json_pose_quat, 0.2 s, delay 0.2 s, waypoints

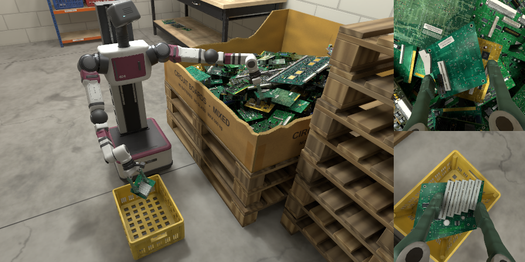R 568 -127 348, 43 25 -87, 51 -86 0, 61. L 425 705 626, 24 30 -92, 86 -50 7, 100. Camera 1573 -298 1418, -72 36 -59, 44 90 0
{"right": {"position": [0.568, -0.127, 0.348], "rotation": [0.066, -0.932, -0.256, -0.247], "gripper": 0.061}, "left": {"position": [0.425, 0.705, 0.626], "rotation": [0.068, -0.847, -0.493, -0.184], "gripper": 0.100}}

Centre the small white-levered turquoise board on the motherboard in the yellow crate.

{"right": {"rotation": [0.066, -0.931, -0.260, -0.247], "gripper": 0.051}, "left": {"position": [0.425, 0.705, 0.622]}}
